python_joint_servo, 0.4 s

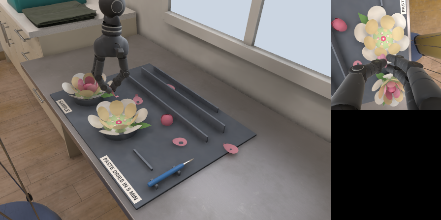R joints 86 58 -124 127 -63 -15 7, 446 -336 146, -14 1 -99, -83 54 13, 0, tips 0 -9 176, 15 9 178, -15 10 178. Torso joints 921. Base. Camera -132 -900 634, 69 41 -60, 53 -85 3
arm.servo_j([1.509, 1.019, -2.160, 2.216, -1.108, -0.265, 0.123])
arm.gripper.move(0.000)
arm.move_thumb(0.000, -0.009, 0.176)
arm.move_index(0.015, 0.009, 0.178)
arm.move_middle(-0.015, 0.010, 0.178)
torso.move(0.921)
base.move(0.000, 0.000, 0.000)

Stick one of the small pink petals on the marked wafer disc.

arm.servo_j([1.452, 1.137, -2.165, 2.230, -1.106, -0.295, -0.456])
arm.move_thumb(0.000, -0.006, 0.176)
arm.move_index(0.015, 0.008, 0.177)
arm.move_middle(-0.015, 0.007, 0.177)
